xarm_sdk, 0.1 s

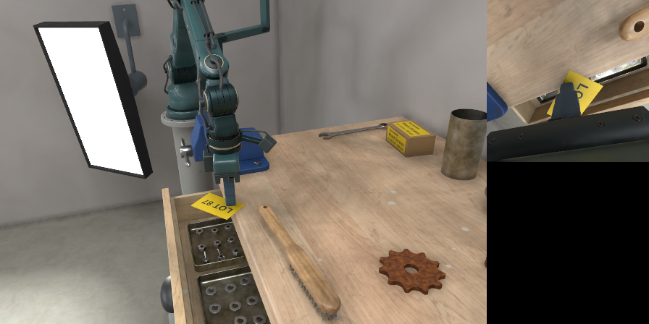R 399 -358 894, -2 4 -100, 56 -83 -4, 0. Camera 813 -927 1325, -49 75 -44, 85 52 -6
arm.set_servo_cartesian([398.9, -358.2, 894.5, -177.5, -0.3, 33.9])
arm.set_gripper_position(0)

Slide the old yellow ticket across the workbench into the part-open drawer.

arm.set_servo_cartesian([394.4, -359.8, 889.1, -176.9, 0.2, 33.6])
